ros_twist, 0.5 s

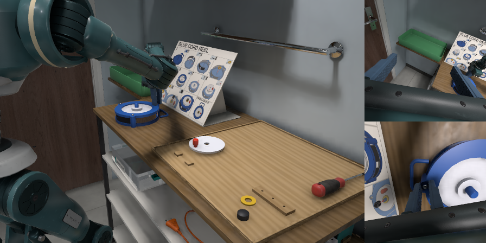R 568 -210 58, 1 -1 -100, -90 44 -1, 16. L 451 265 417, 87 -31 -38, -34 -94 -1, 110. Base. Camera -541 -697 459, 88 30 -38, 32 -95 0

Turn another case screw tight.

right_twist: {linear: {x: -0.001, y: 0.001, z: 0.002}, angular: {x: -0.02, y: 0.00, z: 1.18}}
right_gripper: {position: 0.016}
left_twist: {linear: {x: 0.000, y: 0.000, z: 0.000}, angular: {x: 0.00, y: 0.00, z: 0.00}}
left_gripper: {position: 0.110}
cmd_vel: {linear: {x: 0.000, y: 0.000}, angular: {z: 0.000}}
